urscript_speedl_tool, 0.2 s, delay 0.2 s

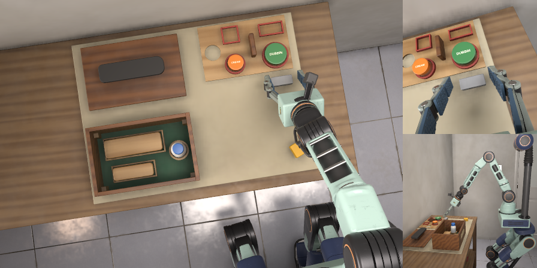R 226 1335 244, -10 81 58, 99 0 16, 74. Base. Camera 1406, 1 100 8, 100 -1 0

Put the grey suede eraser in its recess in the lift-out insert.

speedl(in_tool([0.000, 0.000, 0.000, 0.00, 0.00, 0.00]), a=5)
rq_move(119)
set_base([0.000, 0.000, 0.00])
